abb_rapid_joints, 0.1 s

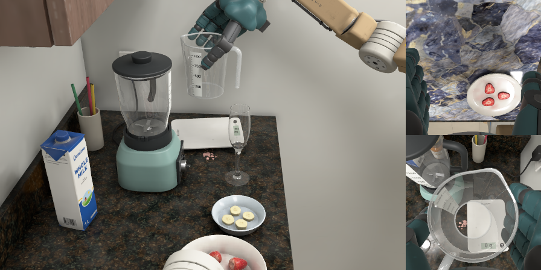R joints 48 63 73 -117 87 -97, 687 -546 302, 63 8 -77, 11 -99 0, 107, tips 0 -69 180, 43 64 184, 14 64 184, -14 64 184, -43 64 184. L joints 54 16 65 18 -116 100, 653 241 60, 0 0 -100, 0 -100 0, 156, tips 0 97 180, 43 -93 183, 14 -93 183, -14 -93 183, -43 -93 183. Torso joints 553. Camera 610 556 723, 7 -85 -52, -100 -8 -1
T_ROB_R: MoveAbsJ [47.5,63.5,73.4,-116.8,87.3,-96.9], vmax, fine, tool0;
T_ROB_R: g_MoveTo 107.0;
T_ROB_R: Set_thumb [0.0,-68.7,180.3];
T_ROB_R: Set_index [42.7,64.1,183.6];
T_ROB_R: Set_middle [14.2,64.2,183.6];
T_ROB_R: Set_ring [-14.2,64.2,183.6];
T_ROB_R: Set_little [-42.7,64.1,183.6];
T_ROB_L: MoveAbsJ [53.8,15.7,64.7,18.2,-115.9,99.7], vmax, fine, tool0;
T_ROB_L: g_MoveTo 156.4;
T_ROB_L: Set_thumb [0.0,96.6,180.2];
T_ROB_L: Set_index [42.7,-93.4,183.4];
T_ROB_L: Set_middle [14.2,-93.4,183.4];
T_ROB_L: Set_ring [-14.2,-93.4,183.4];
T_ROB_L: Set_little [-42.7,-93.4,183.4];
Set_torso [553.0];

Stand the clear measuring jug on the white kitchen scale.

T_ROB_R: MoveAbsJ [45.0,62.2,69.1,-118.9,82.4,-99.5], vmax, fine, tool0;
T_ROB_R: g_MoveTo 92.0;
T_ROB_R: Set_thumb [0.0,-50.7,181.3];
T_ROB_R: Set_index [42.7,57.1,184.5];
T_ROB_R: Set_middle [14.2,54.6,183.8];
T_ROB_R: Set_ring [-14.2,57.2,184.6];
T_ROB_R: Set_little [-42.7,57.1,184.5];
